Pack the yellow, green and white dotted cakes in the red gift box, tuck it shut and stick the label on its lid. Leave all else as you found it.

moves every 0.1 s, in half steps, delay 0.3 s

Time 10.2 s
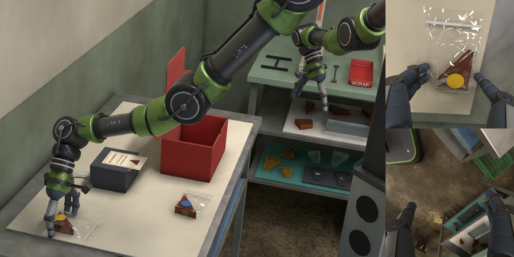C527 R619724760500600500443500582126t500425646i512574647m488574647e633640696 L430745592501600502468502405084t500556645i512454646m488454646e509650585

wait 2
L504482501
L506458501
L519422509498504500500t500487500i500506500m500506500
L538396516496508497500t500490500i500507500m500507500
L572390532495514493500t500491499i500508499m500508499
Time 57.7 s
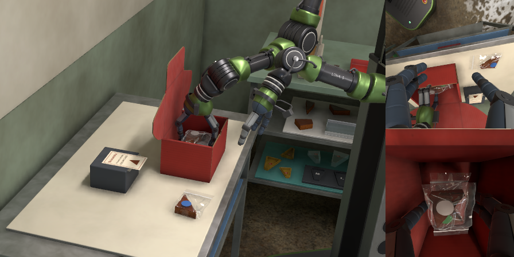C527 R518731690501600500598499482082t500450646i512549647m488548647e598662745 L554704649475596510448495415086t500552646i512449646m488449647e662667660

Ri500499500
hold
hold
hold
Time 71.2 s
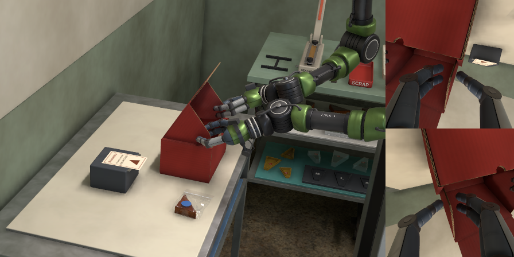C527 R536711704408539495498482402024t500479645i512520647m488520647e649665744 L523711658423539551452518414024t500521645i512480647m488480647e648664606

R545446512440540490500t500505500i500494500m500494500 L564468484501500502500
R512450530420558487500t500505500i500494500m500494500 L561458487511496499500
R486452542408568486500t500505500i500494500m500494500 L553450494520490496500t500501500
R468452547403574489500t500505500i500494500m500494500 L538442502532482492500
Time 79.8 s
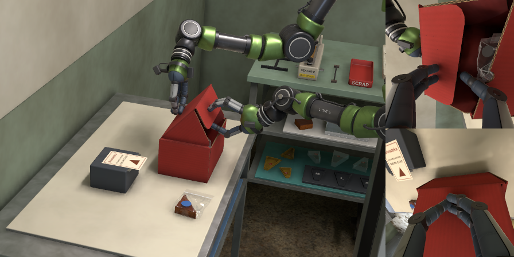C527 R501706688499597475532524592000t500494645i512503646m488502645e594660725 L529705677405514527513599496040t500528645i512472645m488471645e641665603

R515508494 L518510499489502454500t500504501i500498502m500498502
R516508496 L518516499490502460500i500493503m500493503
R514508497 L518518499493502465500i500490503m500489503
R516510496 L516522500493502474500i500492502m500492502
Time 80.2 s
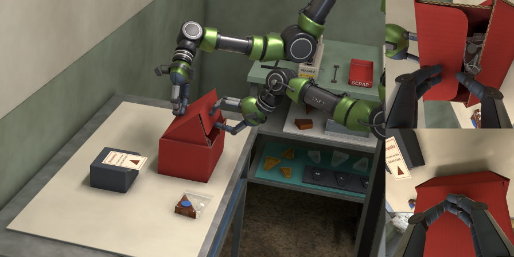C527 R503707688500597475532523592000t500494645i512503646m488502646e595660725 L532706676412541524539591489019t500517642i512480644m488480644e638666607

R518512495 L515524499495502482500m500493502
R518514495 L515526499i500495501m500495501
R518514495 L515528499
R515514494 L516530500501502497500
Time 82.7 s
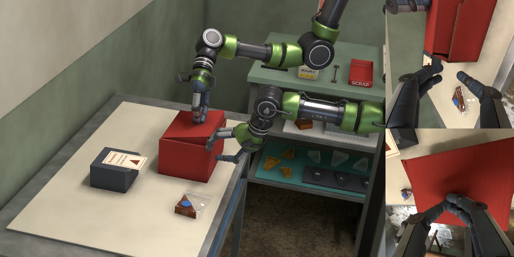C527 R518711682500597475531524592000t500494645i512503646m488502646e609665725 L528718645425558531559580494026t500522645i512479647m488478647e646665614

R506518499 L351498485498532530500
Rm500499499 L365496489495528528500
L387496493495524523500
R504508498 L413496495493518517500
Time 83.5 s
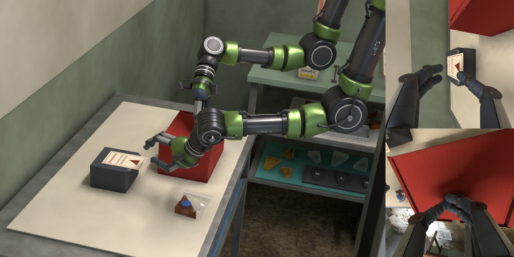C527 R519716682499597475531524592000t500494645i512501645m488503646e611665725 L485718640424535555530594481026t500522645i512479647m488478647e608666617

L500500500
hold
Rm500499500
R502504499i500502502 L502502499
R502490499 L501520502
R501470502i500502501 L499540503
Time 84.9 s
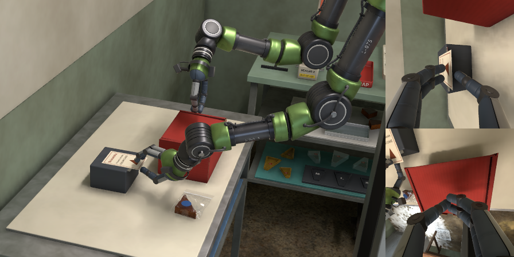C527 R516704692497597474529526592000t500493644i512503646m488502646e609665727 L479729643424534556527594480016t500517645i512484647m488484647e598664617

R489484538t500502500 Lt500495500i500505500m500506500
Lt500495500i500505500m500506500
Lt500495500i500505500
Lt500498499i500502499m500504498
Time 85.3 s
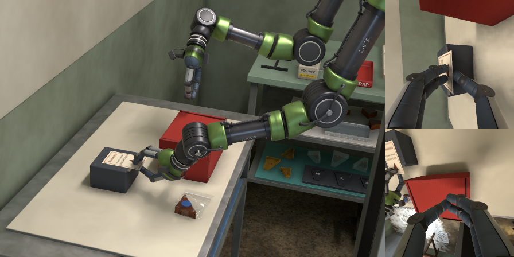C527 R510699705493596473526527593000t500493644i512502646m488502646e605664730 L477730644424534555528594480004t500511645i512490647m488491647e596663618

Lt500493496i500505497m500507496
Lt500489493i500509495m500511494
Lt500488494
Lt500489495
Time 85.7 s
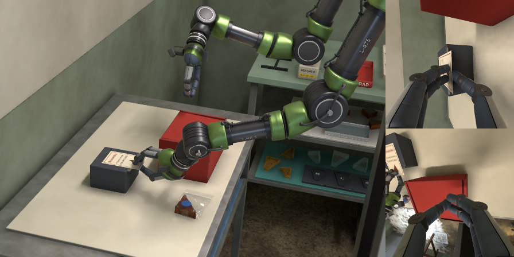C527 R510699707493596474526527593000t500494645i512503646m488503646e604664731 L478730643424534555528594480000t500509646i512492647m488493648e596663618

hold
hold
hold
Rt500502499 Li500509496
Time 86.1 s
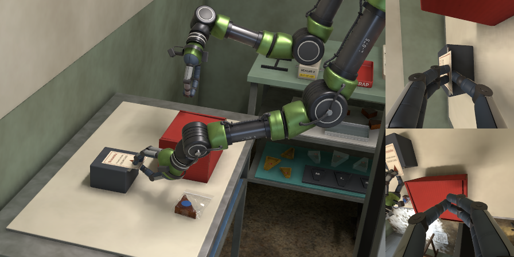C527 R510699707493596474526527593000t500494645i512503646m488503646e604664731 L477730644424534555527594480000t500507644i512493646m488493647e596663618

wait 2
L506480499
L510458497
L510422497
L511390499
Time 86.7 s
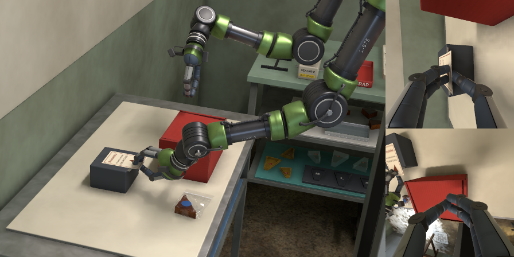C527 R510699707493596474526527593000t500494645i512503646m488503646e604664731 L477730644424534555527594480000t500507644i512493646m488493647e596663618

L522374515
L541374537t500494497i500507497m500509496
L569398565498502501500t500492496i500508496
L592422586
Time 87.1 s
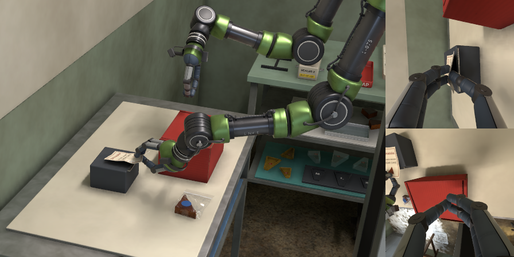C527 R510699707493596474526527593000t500494645i512503646m488503646e604664731 L478721643424535555528594480000t500506644i512494646m488494646e600664618

L609448600499502498500m500510496
L616464605499502498500
L621476605498504496500
L622484602498506496500
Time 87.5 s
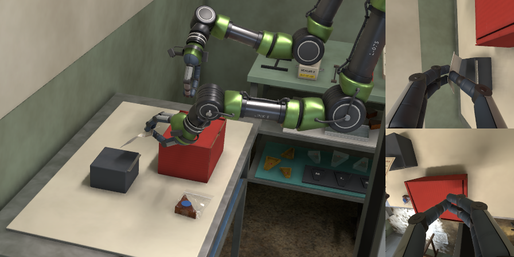C527 R510699707493596474526527593000t500494645i512503646m488503646e604664731 L487704651424535555528594479000t500506644i512494646m488494646e611667619

L617492594497506495500
L607496583496506493500
L588502566496506493500
L568504550497506495500
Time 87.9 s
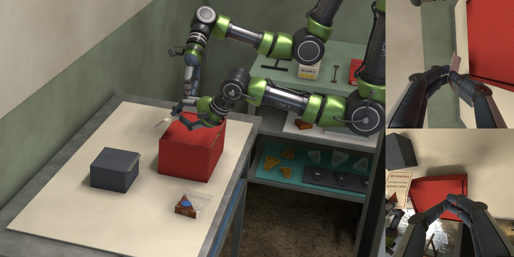C527 R510699707493596474526527593000t500494645i512503646m488503646e604664731 L505699668426537555530593477000t500506644i512494645m488494647e625668618

L543504529498504496500t500496499i500505498m500507497
hold
hold
Lt500495498
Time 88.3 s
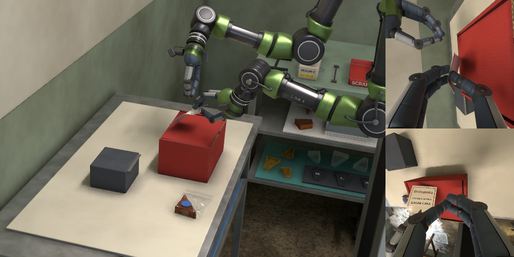C527 R510699707493596474526527593000t500494645i512503646m488503646e604664731 L520699679429541557532591474000t500506644i512494645m488494647e632667615

hold
hold
R502504487504500498500 L502510499500496500500
R503508471510500497500 L503522501500492500500
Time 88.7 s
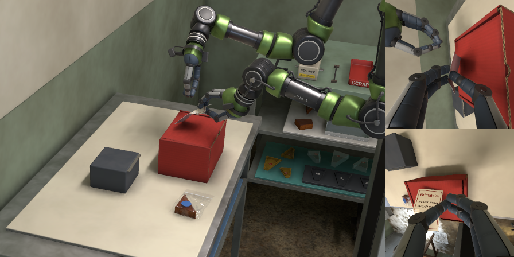C527 R510699707493596474526527593000t500494645i512503646m488503646e604664731 L523699681430542557533591473000t500507644i512494646m488494647e633667614

R504516448518500495500 L504536500500490500500
R503522430524500494500 L506542499500488500500
R504528416530500493500 L510542497500490500500
R504532411532500492500 L511540494
R507536421528500494500 L514538492
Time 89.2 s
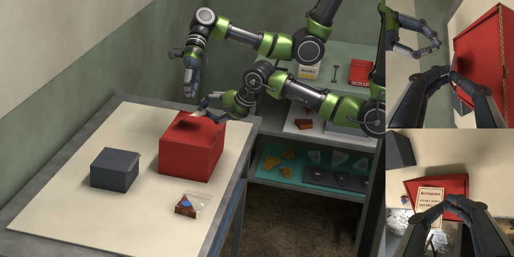C527 R510700704494597478526523594000t500494645i512503646m488503646e603663729 L522702681428542555533591474000t500507644i512494646m488494647e633667614

R507540437522500495500 L514534492
R506546456 L511524494
R505550472506500499500 L508512498
R505550484
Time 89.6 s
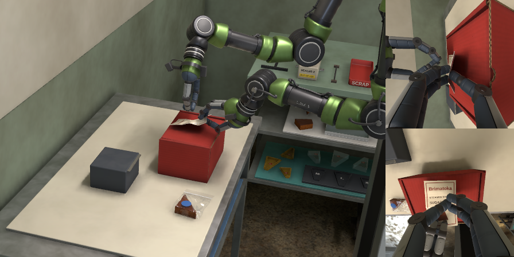C527 R511705691499600494527506596000t500494645i512503646m488503646e601663724 L524709680426542552535591476000t500507644i512494646m488494647e634667613

R504546491 Lt500496499i500504499m500505498
R503532494 L504496500t500499499i500501499m500502499
Rt500504499i500497499m500498499 L506490499t500500499i500501499m500498500
Rt500508496i500494497m500495498 L511486499t500500499i500500499m500495501
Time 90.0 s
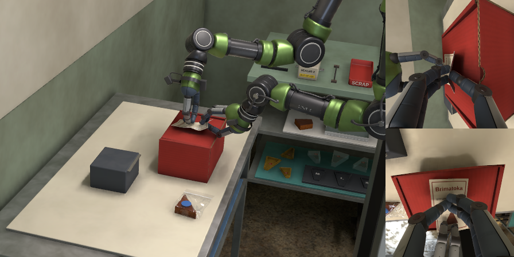C527 R511713685500600500527500596000t500494645i512503646m488503646e600662721 L525712680425542552535591476000t500507644i512494646m488494647e635667612

R504514500t500511495i500491496m500492497 L512486498t500500499i500498499m500494501
L512488498t500500498i500496499m500494500
L512490498t500502498i500494500m500492500
Ri500493497 Lt500501498i500495501
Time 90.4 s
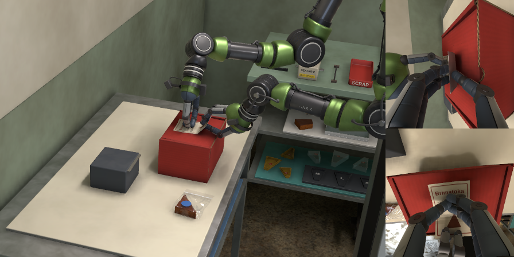C527 R511715685500600499527501596000t500495644i512502646m488502645e600662721 L525711680426542552535591476002t500513646i512492646m488494646e636667612

hold
Lt500496498i500498501
Lt500495497
Lt500494497
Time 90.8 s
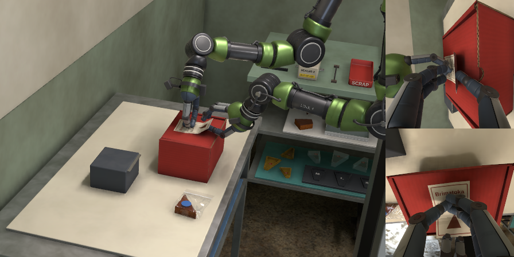C527 R511715684500600499527501596000t500496644i512501645m488501644e600662721 L526710680425542552535591476017t500520647i512487646m488486646e636667612

Lt500494497
L505496497t500493498
R504510500 Lt500493498
Lt500493498
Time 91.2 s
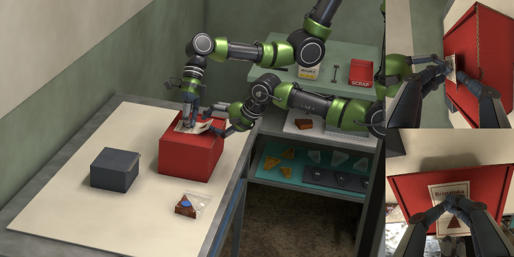C527 R511715684500600499527501596000t500496644i512501645m488501644e600662721 L527710680425542552534591476019t500521646i512485647m488485646e637667611

L507496496
Lt500494498
Lt500494498
L507496496
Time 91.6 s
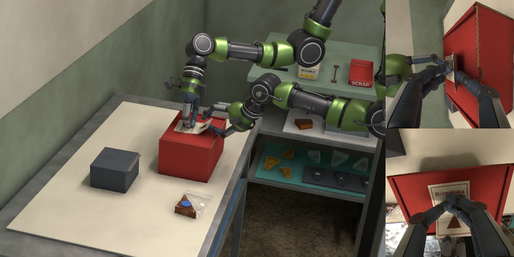C527 R511715684500600499527501596000t500496644i512501645m488501645e600662721 L527710680425542552534591476016t500518645i512485647m488485646e637667611

hold
L508498498
L510498497
L511498496
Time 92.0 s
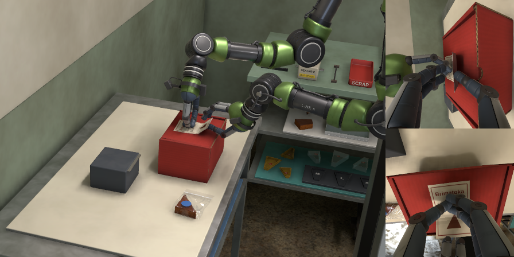C527 R511715684500600499527501596000t500496644i512501645m488501645e600662721 L527710679425542552534591476015t500517645i512485647m488485646e637667611

L513496495t500496499
L517496493
L521496493
L525496491
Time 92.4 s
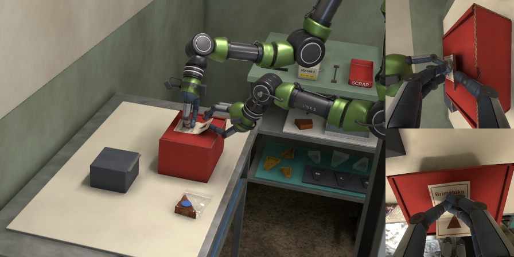C527 R511715684500600499527501596000t500496644i512501645m488501645e600662721 L528710679425542552535591476014t500516645i512485647m488485646e638667611

L527494490
L523496492t500496498
L518498495t500497498
R504508503502500499500 Lt500501500
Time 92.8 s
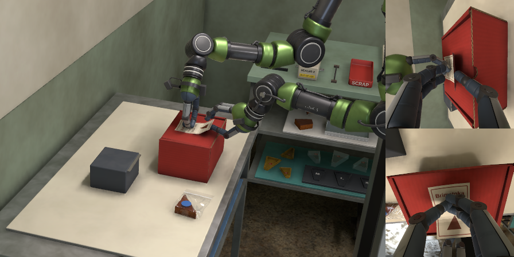C527 R511715684500600499527501596000t500496644i512501645m488500644e600662721 L530710678425542552534591476014t500516646i512485647m488485646e639666610

hold
Lt500503501
hold
hold
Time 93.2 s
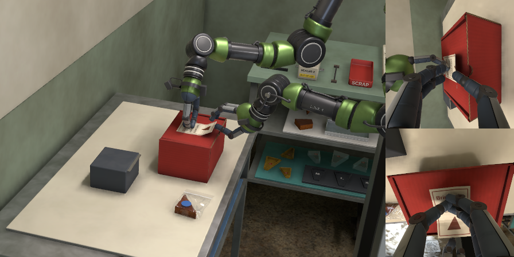C527 R511715684499600499527501596000t500496644i512501645m488501645e600662721 L533710677425542552534591476012t500514644i512485647m488485646e642666608

hold
L509492488t500509500i500491500m500491500
L520486473t500517500i500482500m500483500
R511496499 L535476451t500516500m500484500
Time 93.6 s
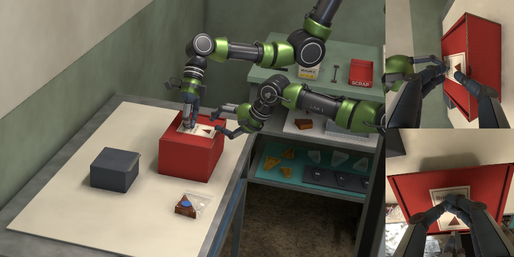C527 R511715684500600500527500596000t500496644i512501645m488501645e600662721 L533710677426542552535591476014t500516645i512485647m488485646e642666608

R514486497 L548468433
R497484499 L558462418
R476488506 L565456410
R468500508t500509496m500494497 L565456410
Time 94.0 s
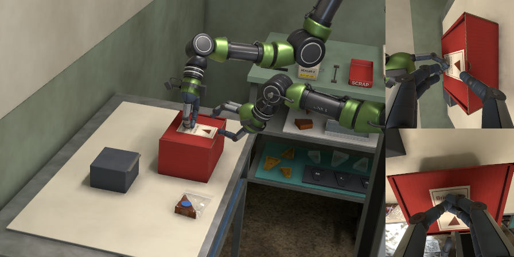C527 R511715684500600500527500596000t500496644i512501645m488501645e600662721 L535708674426542552535591476042t500530645i512471647m488471647e645665607

R475514509 L562460416
R487516505 L550468432
Rt500508496i500494497 L539476449
L524484469
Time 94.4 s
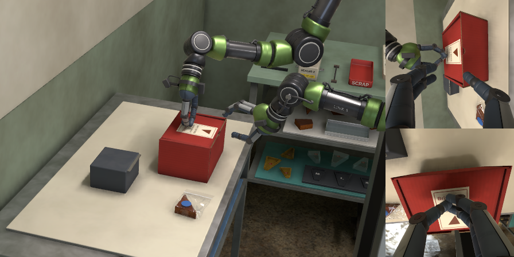C527 R509714684500600500527500596000t500496644i512501645m488501645e598661721 L544702661426542552535591476050t500534645i512467647m488467647e660660605

R501504502
R504496500t500509496i500493497m500493497
R515486499
R552486487
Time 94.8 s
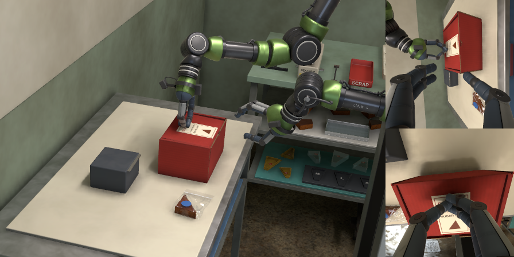C527 R507715685500600500527500596000t500496644i512501645m488501645e596660721 L551698651426542552535591476050t500534645i512467647m488467647e670656608

R589492479t500506497i500495498m500495498
R591506478t500507497
R566516487
R533516494t500506497
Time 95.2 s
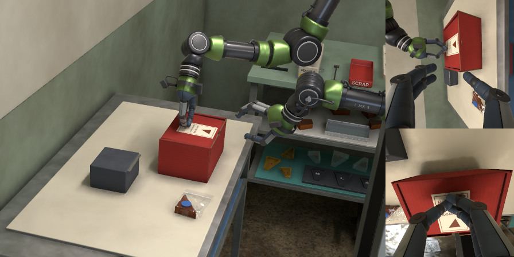C527 R509714684500600500527500596000t500496644i512502646m488501646e598661721 L551698651426542552535591476050t500534645i512467647m488467647e671655609

Ri500495498m500496498
hold
Ri500495498m500495498
R504494500t500507496i500494497m500494497
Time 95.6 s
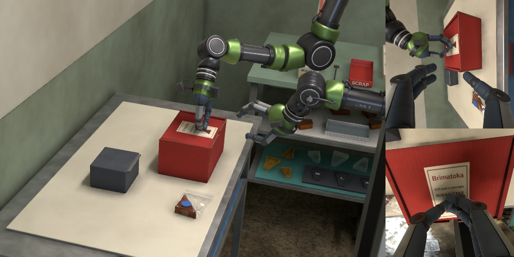C527 R521716682500600500527500596000t500496644i512502646m488502646e608665722 L551697651425542552534591476050t500534645i512467647m488467647e671655609

R510486497
R527484492t500508496
R544490490t500509495i500493496m500493496
R544506490t500510495
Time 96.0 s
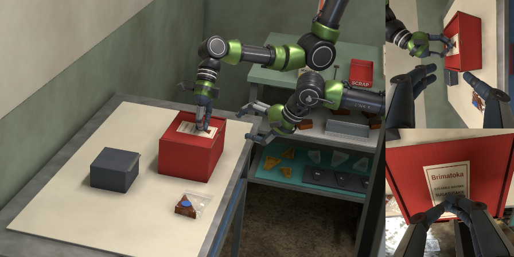C527 R521716682500600500527500596000t500496644i512502645m488502646e609665722 L551697651426542552535591476050t500534645i512467647m488467647e671655609

R533518494m500493497
R517518498i500493497
hold
Rt500507497i500495498m500495498
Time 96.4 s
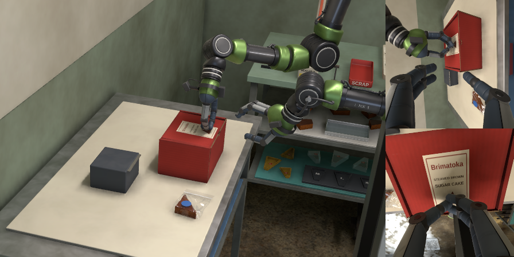C527 R526714680500600500527500596000t500496644i512501645m488501645e613666723 L551697651426542552535591476050t500534645i512467647m488467647e671655609

Rt500509496i500493497m500493497
hold
hold
R503486501
R505464504
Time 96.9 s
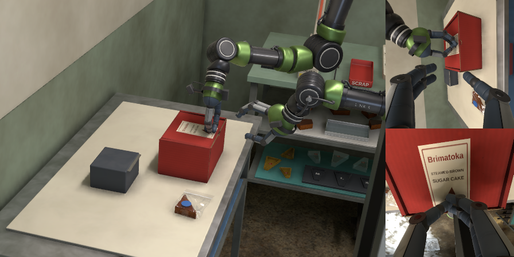C527 R528716680500600500527500596000t500497644i512501645m488501645e614666723 L551697651426542552535591476050t500534645i512467647m488467647e671655609

R508436519496500502500t500501498i500501499m500501499
R516416537492500502500t500486501i500515501m500515501
R528420569486500503500t500478502i500522501m500524501
R540432594481500506500t500479502i500523501m500521501
R549446615478500505500t500486501i500515501m500515501
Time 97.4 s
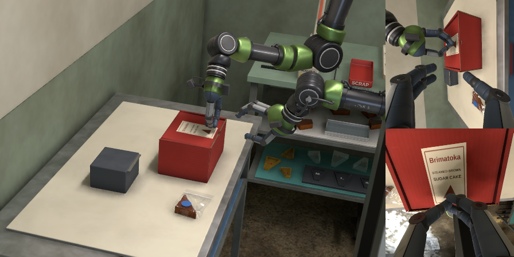C527 R528710681500600499527501596000t500496644i512503645m488503645e615666723 L551698650426542552535591476050t500534645i512467647m488467647e671655609

R552456622476500506500t500493500
R551462618476498506500m500504500
R548468608479498507500
R539474588482500505500
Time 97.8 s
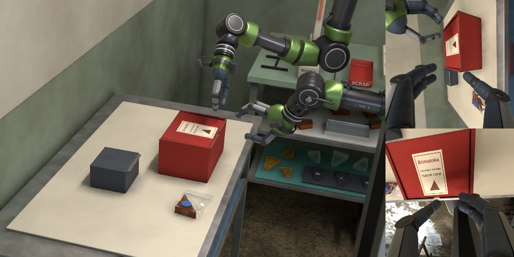C527 R534700695497599489527512596036t500473646i512526647m488525647e622667727 L551697651426542552535591476050t500534645i512467647m488467647e671655609

R529480566488500502500
R517488541
hold
R504498507500500500500
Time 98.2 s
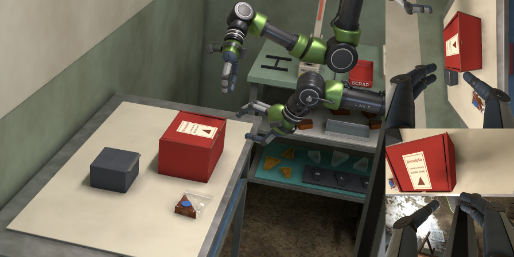C527 R541695711493597477526524594040t500471646i512527647m488528647e631668728 L551697651426542552535591476050t500534645i512467647m488467647e671655609

hold
hold
hold
hold
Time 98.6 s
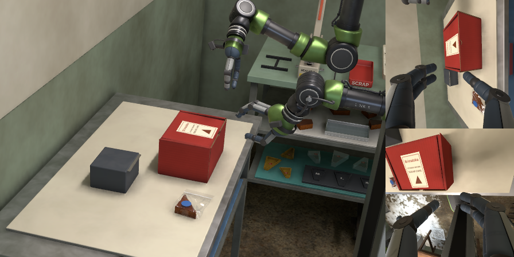C527 R542694715493597475526526593040t500471646i512527647m488528647e632668728 L551697651426542552535591476050t500534645i512467647m488467647e671655609

hold
hold
hold
hold
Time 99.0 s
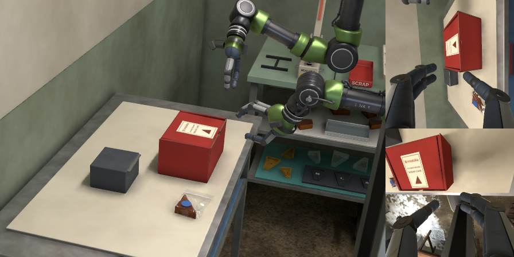C527 R542694715493597475526526593040t500471646i512527647m488528647e632668728 L551697651426542552535591476050t500534645i512467647m488467647e671655609

hold
hold
hold
hold
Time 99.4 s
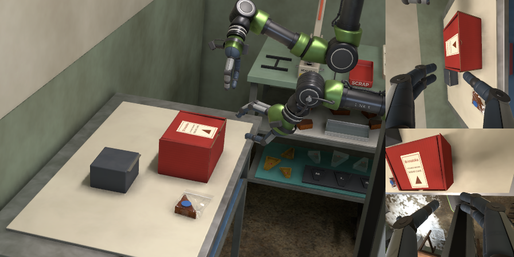C527 R542694715493597475526526593040t500471646i512527647m488528647e632668728 L551697651426542552535591476050t500534645i512467647m488467647e671655609

done
